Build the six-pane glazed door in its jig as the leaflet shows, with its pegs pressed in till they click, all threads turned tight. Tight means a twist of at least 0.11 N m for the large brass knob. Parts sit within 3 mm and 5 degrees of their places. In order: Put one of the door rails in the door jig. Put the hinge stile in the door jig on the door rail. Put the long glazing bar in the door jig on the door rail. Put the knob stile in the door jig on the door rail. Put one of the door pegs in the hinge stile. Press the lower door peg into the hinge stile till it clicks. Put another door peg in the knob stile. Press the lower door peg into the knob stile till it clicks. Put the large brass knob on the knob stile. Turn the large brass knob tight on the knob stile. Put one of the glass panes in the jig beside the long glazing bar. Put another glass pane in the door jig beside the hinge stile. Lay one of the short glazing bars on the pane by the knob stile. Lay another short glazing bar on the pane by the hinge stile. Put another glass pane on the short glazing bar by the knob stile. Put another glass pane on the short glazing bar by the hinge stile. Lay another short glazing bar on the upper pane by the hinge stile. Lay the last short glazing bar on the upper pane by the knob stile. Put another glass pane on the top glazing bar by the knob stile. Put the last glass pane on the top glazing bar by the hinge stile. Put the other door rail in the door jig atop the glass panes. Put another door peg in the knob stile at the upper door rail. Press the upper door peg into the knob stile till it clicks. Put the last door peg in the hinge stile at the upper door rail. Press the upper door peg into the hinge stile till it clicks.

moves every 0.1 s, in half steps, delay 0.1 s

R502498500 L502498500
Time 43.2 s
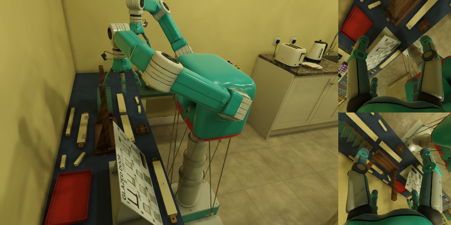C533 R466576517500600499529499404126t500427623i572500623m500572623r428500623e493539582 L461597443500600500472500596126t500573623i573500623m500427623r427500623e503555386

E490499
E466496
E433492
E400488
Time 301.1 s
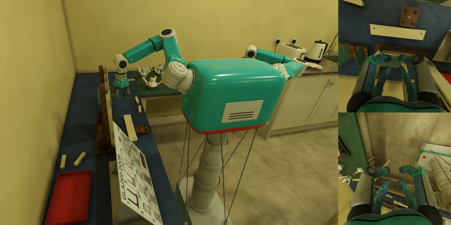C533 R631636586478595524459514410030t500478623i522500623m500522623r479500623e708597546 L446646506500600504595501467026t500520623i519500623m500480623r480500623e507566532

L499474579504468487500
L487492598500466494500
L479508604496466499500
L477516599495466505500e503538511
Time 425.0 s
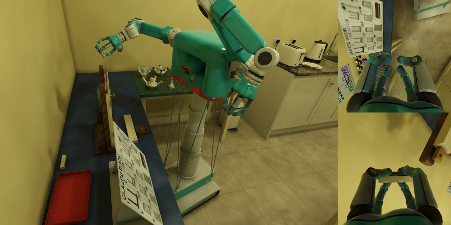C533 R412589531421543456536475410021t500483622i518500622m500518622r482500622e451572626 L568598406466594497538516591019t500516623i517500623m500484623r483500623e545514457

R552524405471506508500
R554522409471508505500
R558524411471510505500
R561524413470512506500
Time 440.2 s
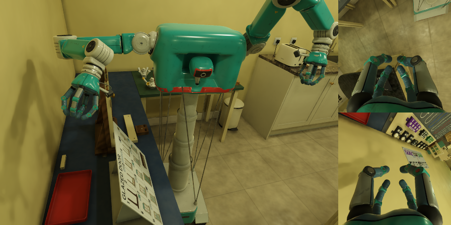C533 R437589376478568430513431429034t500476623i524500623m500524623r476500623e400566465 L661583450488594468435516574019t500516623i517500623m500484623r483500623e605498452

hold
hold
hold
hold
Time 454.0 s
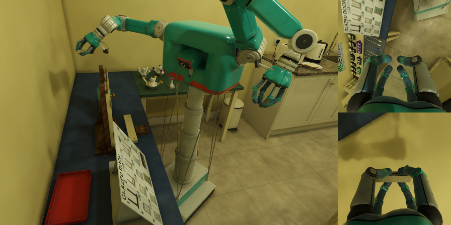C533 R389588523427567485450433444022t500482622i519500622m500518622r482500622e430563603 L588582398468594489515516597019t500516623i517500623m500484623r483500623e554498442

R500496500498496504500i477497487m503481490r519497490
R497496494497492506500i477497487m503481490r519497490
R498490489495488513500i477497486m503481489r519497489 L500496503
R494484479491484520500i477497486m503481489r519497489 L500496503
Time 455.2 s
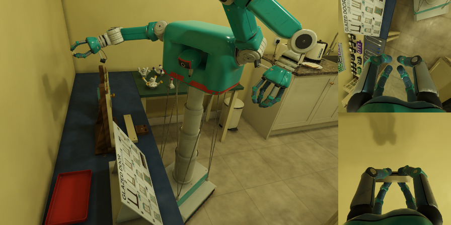C533 R397581491412526461501418442022t500482622i519500622m500518622r482500622e424583577 L588583398468594489515516597019t500516623i517500623m500484623r483500623e554499442

R599536497506504530500i477497487m504481490r519497490e508546445
R597542521509508527500t501514493i477497487m504481490r519497490
R591550535511510526500t501514493i477497487m504481490r519497490e529574470
R582554540512510524500t501514493i478497487m504481490r519497490e553608491
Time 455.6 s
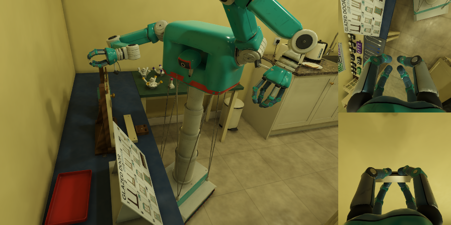C533 R415588490407511464514423438022t500482622i519500622m500518622r482500622e426591569 L588583398468594489515516597019t500516623i517500623m500484623r483500623e554499442

R570556547512510522500t501514493i478497487m504481490r519496490e568616516
R555552550511510517500t501514493i478497487m504481490r519496490e566592531
R532544539505508511500t501514493i478497487m504481490r519496490e551560537
R511534523503504506500t501514493i478497487m504481490r519496490e540540536
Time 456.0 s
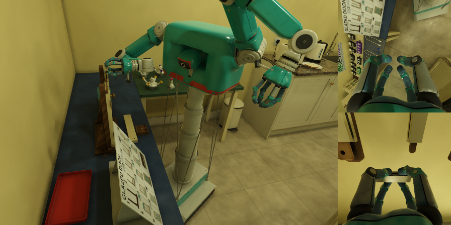C533 R430600499404500471521432430022t500482622i519500622m500518622r482500622e438612571 L588582398468594489515516597019t500516623i517500623m500484623r483500623e554499442

R498518510t501514493i478497487m504481490r519496490e528526526
R498504504t501514493i478497487m504481490r519496490e517516515
Rt501514493i478497487m504481490r519496490e513512507
Rt501514493i478497487m504481490r519496490e514510506
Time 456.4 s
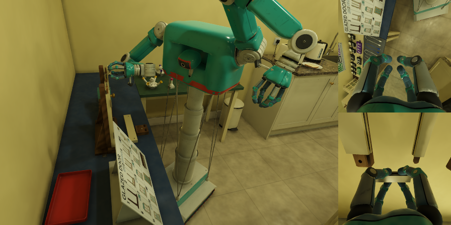C533 R431605502404498473522433429022t500482622i519500622m500518622r482500622e445619577 L588583398468594489515516597019t500516623i517500623m500484623r483500623e554499442

Rt501514493i478497487m504481490r519496490
Rt501514493i478497487m504481490r518496490
Rt501514493i478496487m504481490r518496490
Rt501514493i478496487m504481490r518496490
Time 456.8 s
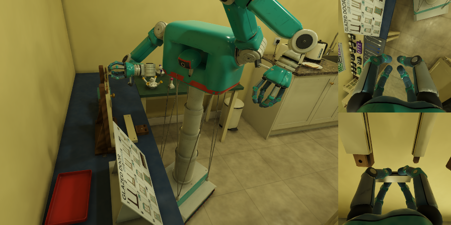C533 R431605502404498473522433429022t500482622i518500622m500518622r482500622e446620577 L588582398468594489515516597019t500516623i517500623m500484623r483500623e554498442

R500498500t501514493i478496487m504481490r518496490
R493504498t501514493i478496487m504481490r518496490e508508506
R482510495501502501500t501514493i477496487m504481490r518496490e520516512
R478516494t501514493i477496487m504481490r518496490e527520513
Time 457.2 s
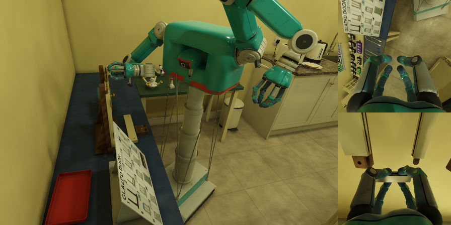C533 R430606502404498473521433429022t500482622i518500622m500518622r482500622e447621578 L588583398468594489515516597019t500516623i517500623m500484623r483500623e554499442

R480520494501502501500t501514493i477496487m504481490r518496491e527520513
R487522495t501514493i477496487m504481490r518496491e522516512
R496522498t501514493i477496487m504481490r518496491
R501514501t501514493i477496487m504481490r518496490
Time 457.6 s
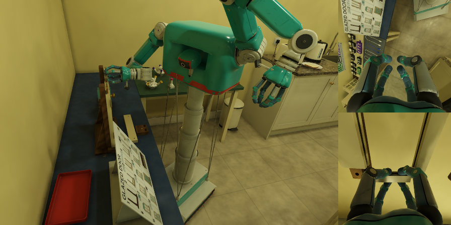C533 R426611500403497474521434428022t500482622i518500622m500518622r482500622e452625581 L588582398468594489515516597019t500516623i517500623m500484623r483500623e554499442

R501506501t501514493i477496487m504481490r518496490
Rt501514493i477496487m504481490r518496491
Rt501514493i477496487m504481490r518496491
Rt501514493i477496487m504481490r518496491
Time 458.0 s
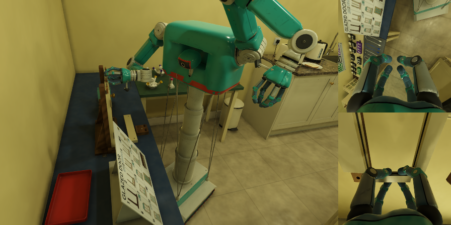C533 R426613500403497474521434428022t500482622i518500622m500518622r482500622e453625581 L588583398468594489515516597019t500516623i517500623m500484623r483500623e554498442

Rt501514493i477496487m504481490r518496491
Rt501514493i477496487m504481490r518496491
Rt501514493i477496487m504481490r518496491
Rt501514493i477496487m504481490r518496491
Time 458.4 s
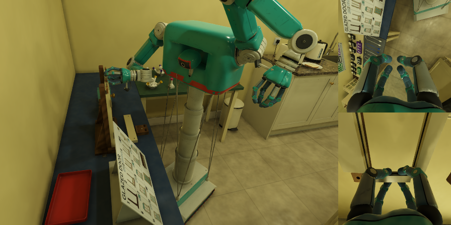C533 R426613500403497474521434428022t500482622i518500622m500518622r482500622e453625581 L588583398468594489515516597019t500516623i517500623m500484623r483500623e554498442

R503498500t501514493i477496487m504481490r518496491
R504498502500502500500t501514493i477496487m504481490r518496491e513510499
R503502500t501514493i477496487m504481490r518496491e521516499
R503504500t501514493i477496487m504481490r518496491e521516502
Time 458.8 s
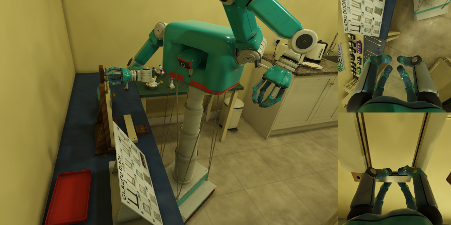C533 R426613500403497475520434428022t500482622i518500622m500518622r482500622e455627581 L588583398468594489515516597019t500516623i517500623m500484623r483500623e554499442

R501504499t501514493i477496487m504481490r518496491e514510500
R503502497t501514493i477496487m504481490r518496491
R503504497497500500500t501514493i477496487m504481490r518496491
R501504499494500500500t501514493i477496487m504481490r518496491
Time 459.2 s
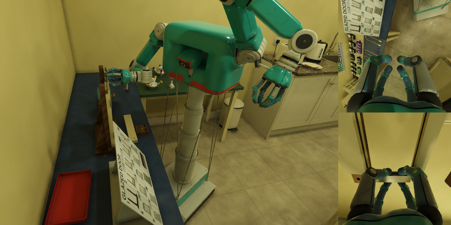C533 R427614500403497475520434428022t500482622i518500622m500518622r482500622e457628581 L588582398468594489515516597019t500516623i517500623m500484623r483500623e554499442

R500506503493500498500t501514493i477496487m504481490r518496491
R500508503492500497500t501514493i477496487m504481490r518496491
Rt501514493i477496487m504481490r518496491
R501500501t501514493i477496487m504481490r518496491
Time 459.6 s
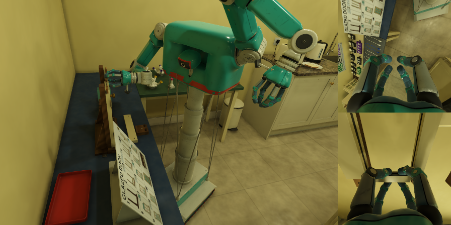C533 R427616500403497475519430431022t500482622i518500622m500518622r482500622e458629582 L588582398468594489515516597019t500516623i517500623m500484623r483500623e554499442

Rt501514493i477496487m504481490r518496491
Rt501514493i477496487m504481490r518496491
Rt501514493i477496487m504481490r518496491
R501508501t501514493i477496487m504481490r518496491
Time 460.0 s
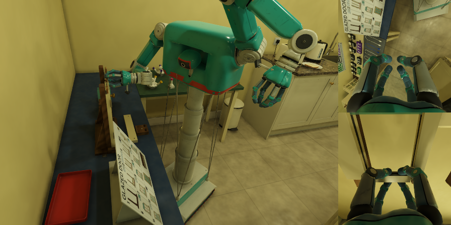C533 R427616500403497475519430431022t500482622i518500622m500518622r482500622e458629582 L588582398468594489515516597019t500516623i517500623m500484623r483500623e554499442

R501520501500498500500t501514493i477496487m505481490r518496491
R501538501t501514493i477496487m505481490r518496491
R500552503500498500500t501514493i477496487m505482490r518496491
R501556501500496500500t501514493i477496487m505482490r518496491
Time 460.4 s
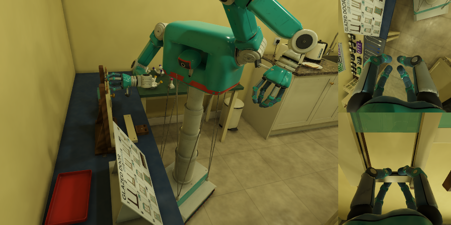C533 R427624500403497474520430432022t500482622i518500622m500518622r482500622e460630584 L588582398468594489515516597019t500516623i517500623m500484623r483500623e554499442

R501550501t501514493i477496487m505482490r518496491e505500509
R500540503t501514493i477496487m505482490r518495491
R499530501t501514493i477496487m505482490r518495491
R501516499t501514493i477496487m505482490r518495491
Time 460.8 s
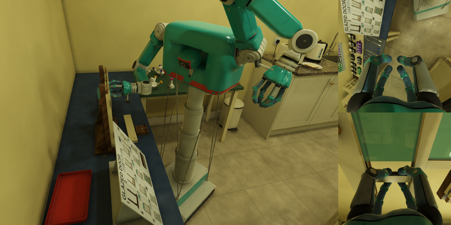C533 R426634500404497473521430432022t500482622i518500622m500518622r482500622e462630585 L588582398468594489515516597019t500516623i517500623m500484623r483500623e554499442

R503504500t501514493i477496486m505482490r518495491
R501498501t501514493i477496486m505482490r517495491
Rt501514493i477496486m505482490r517495491
Rt501514493i477496486m505482490r517495491
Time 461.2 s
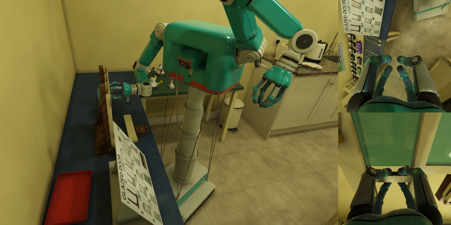C533 R427635500404497473521430432022t500482622i518500622m500518622r482500622e462630585 L588583398468594489515516597019t500516623i517500623m500484623r483500623e554499442

Rt501514493i477496486m505482490r517495491
Rt501509496i486498493m503488495r511497495
R501496501t500501499i497499499m501498499r502499499
Rt500499500i501500500m500501500r499500500
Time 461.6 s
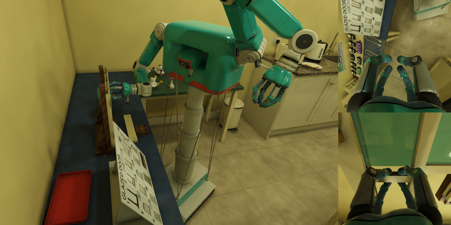C533 R427635500404497473521430432023t500482622i519500622m500518622r482500622e462630585 L588583398468594489515516597019t500516623i517500623m500484623r483500623e554499442

R500496506t500498500i503500500m500503500r498500500
R501498507t500497500i503500500m500503500r497500500
R507498507i503500500m500503500
R513502505t500498500r498500500
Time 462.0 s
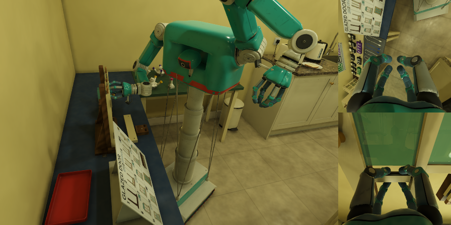C533 R427635501404497473521430432030t500478622i522500622m500521623r479500623e462630586 L588582398468594489515516597019t500516623i517500623m500484623r483500623e554499442

R513506505
R508510503i499500500
R504516502i499500500
R503522500
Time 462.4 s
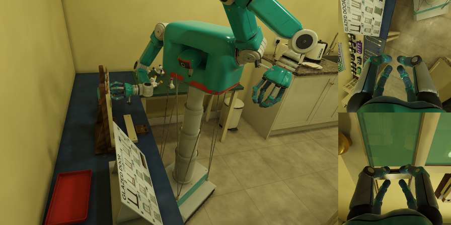C533 R429637502404497473521430432032t500477622i523500622m500523623r477500623e464631586 L588582398468594489515516597019t500516623i517500623m500484623r483500623e554499442

R503522500m500501500r499500500
R504516502t500499500i501500500
R507502504m500502500
R517492506t500498500i502500500r498500500
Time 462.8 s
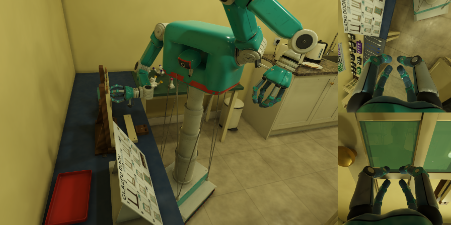C533 R429641502404497473521430432033t500477622i523500622m500523623r477500623e465632587 L588583398468594489515516597019t500516623i517500623m500484623r483500623e554499442

R531492509
R539494512t500499501i502500501e514506506
R538496514e511504506
R528496509
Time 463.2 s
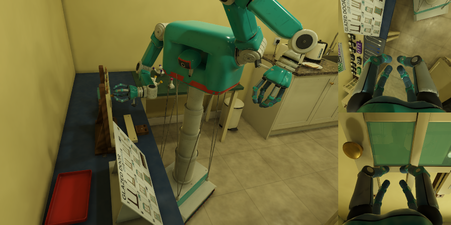C533 R437640504404497473521430432036t500475623i525500623m500525623r475500623e468633588 L588583398468594489515516597019t500516623i517500623m500484623r483500623e554499442

hold
R504498502
Rt500499500
hold
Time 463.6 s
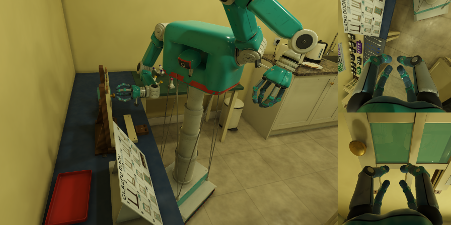C533 R438640505404497473521430432036t500475623i525500623m500525623r475500623e469633588 L588583398468594489515516597019t500516623i517500623m500484623r483500623e554499442

hold
R505508511t500505500i495500500m500496501r504500501
R509520524497500497500t500506500
R514538541493502490500i495500500m500496500r504500500
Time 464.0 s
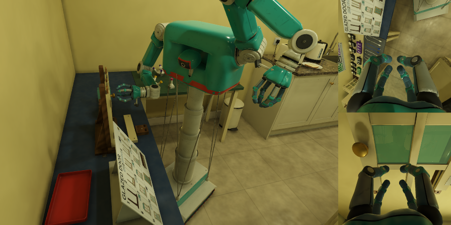C533 R439641506404497473521430432033t500477624i524500623m500523623r476500623e469633589 L588583398468594489515516597019t500516623i517500623m500484623r483500623e554499442

R517552558491504481500t500504498i495500498m500495498r505500498
R518562574487508474500t500501500i499500500m500498500r502500500
R515564582482510470500m500499500r501500500
R508560589481512468500t500499501e517474564
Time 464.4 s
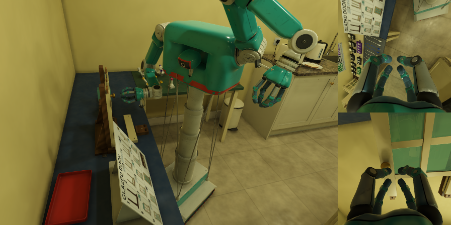C533 R442654520403510477507422438025t500481623i519500623m500519623r480500623e475632598 L588582398468594489515516597019t500516623i517500623m500484623r483500623e554499442

R502554592481512468500
R493548592481514468500
R488542592481516468500
R479532589482516470500
